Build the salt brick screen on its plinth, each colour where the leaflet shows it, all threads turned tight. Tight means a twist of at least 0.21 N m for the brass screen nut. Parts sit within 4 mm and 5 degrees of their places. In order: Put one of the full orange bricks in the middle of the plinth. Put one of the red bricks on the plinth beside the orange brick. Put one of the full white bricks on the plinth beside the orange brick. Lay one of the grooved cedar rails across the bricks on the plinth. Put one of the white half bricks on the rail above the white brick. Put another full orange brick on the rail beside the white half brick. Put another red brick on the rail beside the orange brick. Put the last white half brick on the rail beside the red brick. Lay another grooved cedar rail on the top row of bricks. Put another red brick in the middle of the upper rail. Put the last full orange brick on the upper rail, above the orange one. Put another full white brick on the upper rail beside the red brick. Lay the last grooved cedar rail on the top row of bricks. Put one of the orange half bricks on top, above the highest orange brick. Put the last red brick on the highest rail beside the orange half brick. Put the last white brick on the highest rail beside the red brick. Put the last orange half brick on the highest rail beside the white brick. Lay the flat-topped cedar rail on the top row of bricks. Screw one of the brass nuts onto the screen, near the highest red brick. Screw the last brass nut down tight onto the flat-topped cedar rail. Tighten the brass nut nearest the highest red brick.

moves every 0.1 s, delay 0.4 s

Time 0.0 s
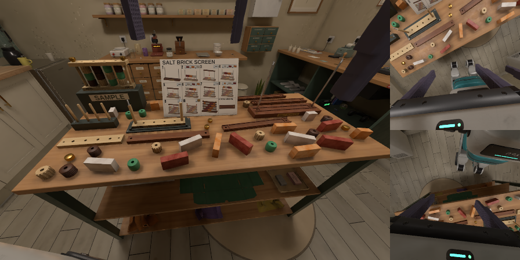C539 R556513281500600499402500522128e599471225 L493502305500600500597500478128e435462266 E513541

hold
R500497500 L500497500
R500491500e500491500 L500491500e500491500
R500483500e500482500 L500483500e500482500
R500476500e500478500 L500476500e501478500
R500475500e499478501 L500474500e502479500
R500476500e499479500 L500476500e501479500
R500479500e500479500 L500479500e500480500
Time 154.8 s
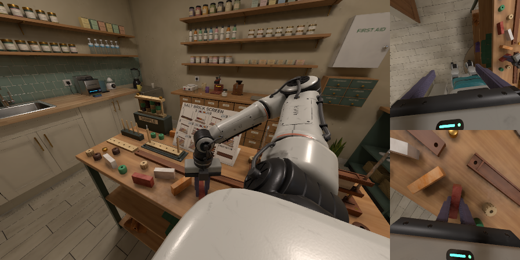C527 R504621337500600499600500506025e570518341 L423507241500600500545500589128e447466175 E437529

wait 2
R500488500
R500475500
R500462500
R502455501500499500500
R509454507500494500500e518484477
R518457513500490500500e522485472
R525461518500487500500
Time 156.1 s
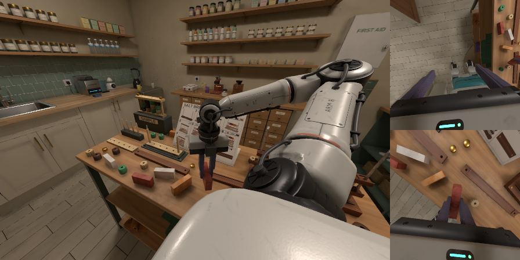C527 R511593342500600499598501519025e582507325 L423507241500600500545500589128e447466175 E437529

R527468519500485500500
R523474516501487500500
R517481512501491499500
R509489506500495499500
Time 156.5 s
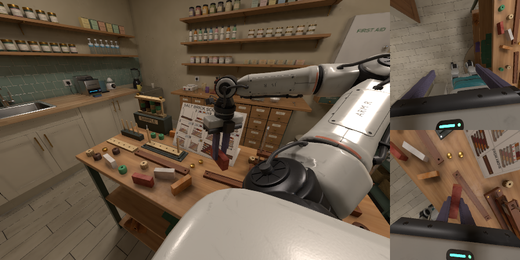C527 R526576352500600498589501545025e589505315 L423507241500600500545500589128e447466175 E437529

hold
hold
hold
hold
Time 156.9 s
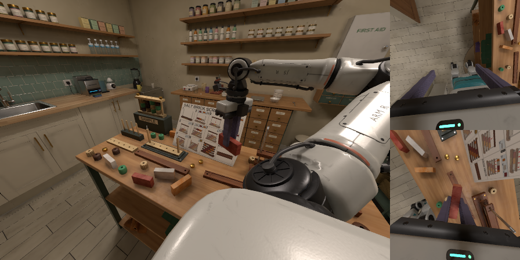C527 R532569356500600499583501555025e591506312 L423507241500600500545500589128e447466175 E437529

B499500500
B493500500
B481500500
B467500500
B455500500
B447500500
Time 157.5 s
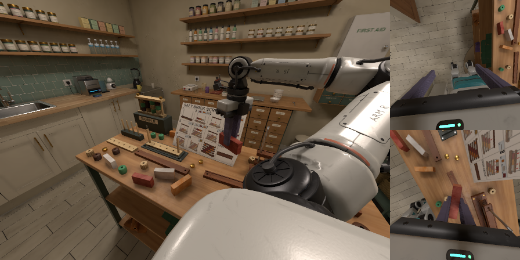C527 R532569356500600499584501555025e592506311 L423507241500600500545500589128e447466174 E437529

R501499500 B441500500
B438500500
B439500500
B444500500
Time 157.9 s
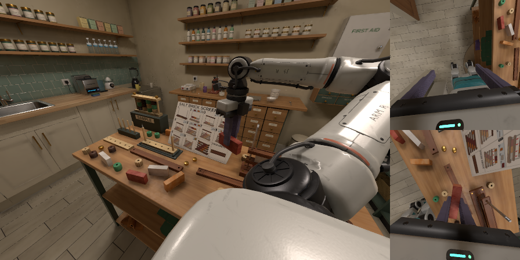C527 R531569356500600498584500555025e594506310 L423507241500600500545500589128e449466173 E437529

B451500500
B460500500
B472500500
B485500500
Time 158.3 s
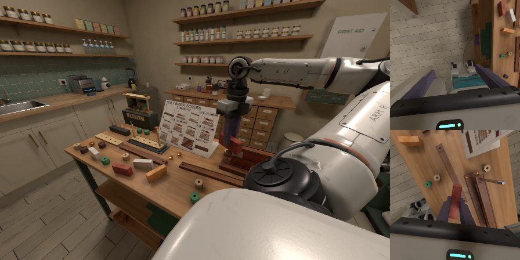C527 R531569357500600499584501555025e591506312 L423507241500600500545500589128e446467175 E437529

hold
hold
hold
hold
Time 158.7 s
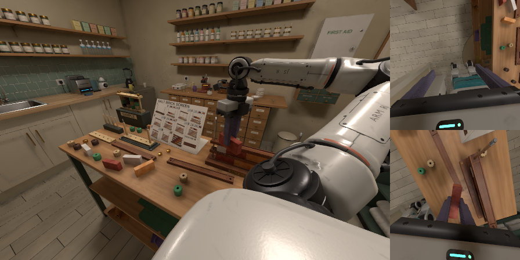C527 R531569357500600499584501555025e591506312 L423507241500600500545500589128e446467175 E437529

hold
hold
hold
R509499507500495500500
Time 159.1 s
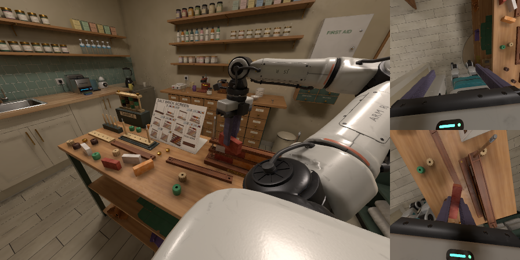C527 R532569357500600498584501555025e591506312 L423507241500600500545500589128e447466175 E437529

R520499514500489500500
R530499521500484500500
R536499525500481500500
R539499528500479500500
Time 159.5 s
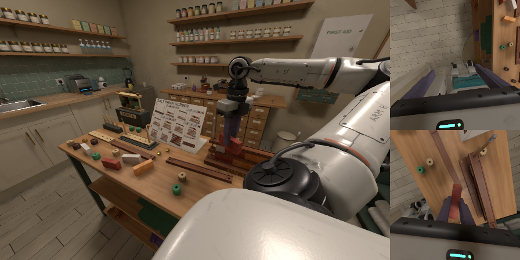C527 R533569358500600499582501557025e591506312 L423507241500600500545500589128e447466175 E437529

R539500528501479499500
R534505524501482499500
R526511518501486499500
R514521510500492499500
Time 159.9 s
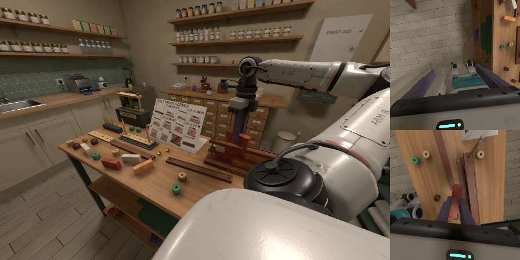C527 R548569368499600498563502577025e594511311 L423507241500600500545500589128e447466175 E437529

R504528504
R499526500
R499518499
R500512499e503507499
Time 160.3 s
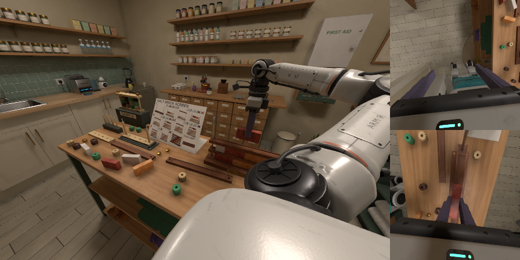C527 R559573376500600499547501589025e595514312 L423507241500600500545500589128e446466175 E437529

R500508500e502506500
R499504500
hold
R499501500500500500500
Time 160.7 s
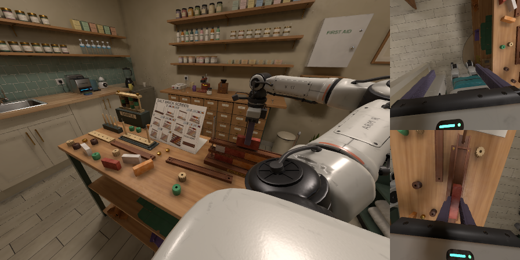C527 R559584376501600498546501589025e596517312 L423507241500600500545500589128e447466175 E437529

hold
R500502500500500500522
hold
hold
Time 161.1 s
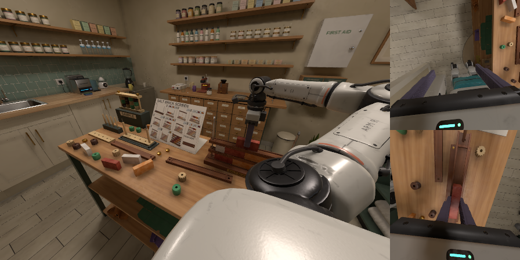C527 R559585376501600499546501589025e596517312 L423507241500600500545500589128e447466175 E437529

hold
hold
hold
R500498500
R500487500
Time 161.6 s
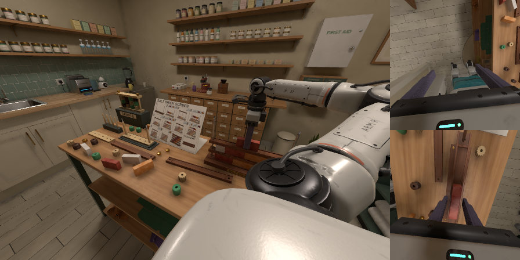C527 R559585376501600499546501589047e596517312 L423507241500600500545500589128e447466175 E437529

R498475499500501500500
R490469496500507500500
R481471492500515500500
R470484487500523500500
R463496484500529500500
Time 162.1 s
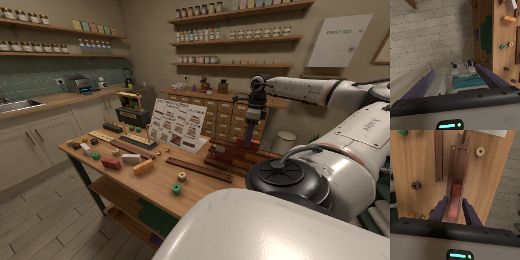C527 R558580376500600499546501589047e595516311 L423507241500600500545500589128e447466175 E437529

R459502483499532500500
R459503482499532501500e491492510
R459503482500532501500e490493511
R460502483500532501500
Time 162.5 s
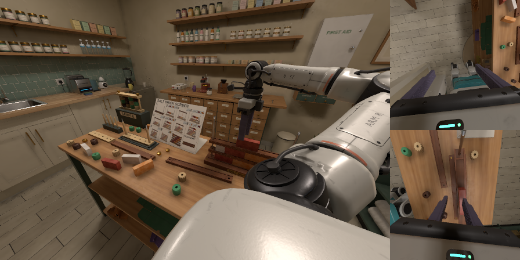C527 R547572371501600499572500569047e593510313 L423507241500600500545500589128e447466175 E437529

R459502483500532501500
R459502483500533500500
R459502483500533500500
R459502483500532501500
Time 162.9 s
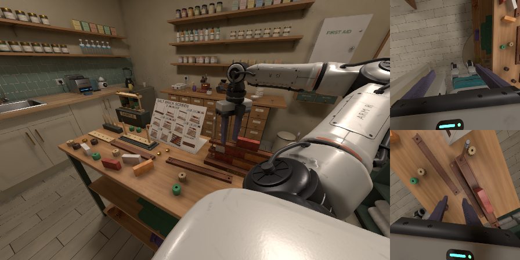C527 R529573363500600499596500528047e588506318 L423507241500600500545500589128e447466175 E437529

R460502482500532501500
R460502483500532501500
R460502483500531501500
R462502484500530501500
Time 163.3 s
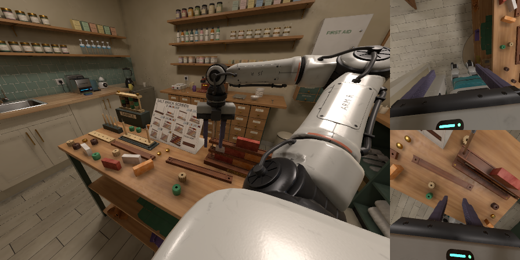C527 R511574356501600499598499480047e579501325 L423507241500600500545500589128e447466175 E437529

R469501487500525501500
R477501491500519501500
R487500496500510501500
R496500499500503501500
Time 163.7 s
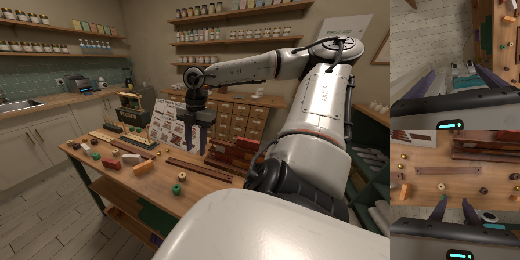C527 R494575348501600499579499438047e566496332 L423507241500600500545500589128e447466175 E437529

hold
hold
B501500500
B507500500
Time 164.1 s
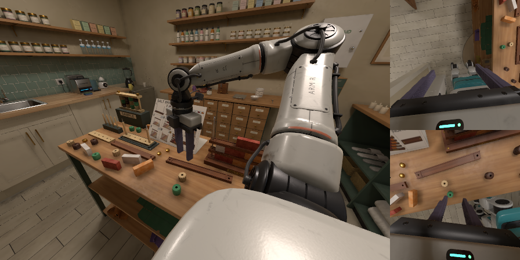C527 R488576345500600500567500425047e560492333 L423507241500600500545500589128e447466175 E437529

B518500500
B531500499
B543500499
B552500499
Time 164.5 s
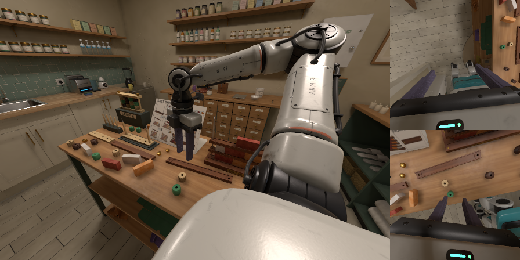C527 R488575345500600500567500425047e560493332 L423507241500600500545500589128e447467175 E437529

R499500501 B558500499
B562500499
B563500499
B561500499
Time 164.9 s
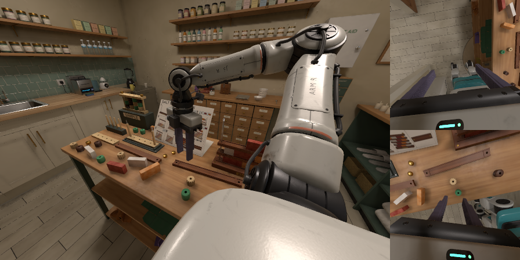C527 R488576345500600500567500425047e560493333 L423507241500600500545500589128e446466175 E437529

B555500499
B548500500
B538500500
B527500500
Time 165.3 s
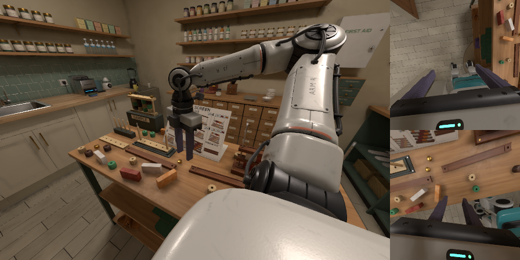C527 R488576345500600500567500425047e561493332 L423507241500600500545500589128e447466175 E437529

B514500499
hold
hold
hold
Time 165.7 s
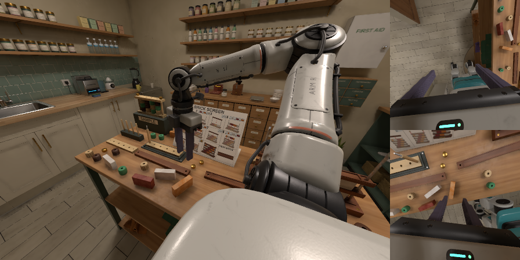C527 R488576345500600499567499425047e561492332 L423507241500600500545500589128e447466175 E437529

hold
hold
hold
hold
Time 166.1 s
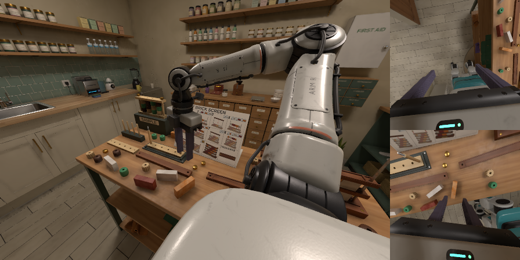C527 R488575346500600500567500425047e560493333 L423507241500600500545500589128e446466175 E437529

hold
hold
R498510500
R497522501
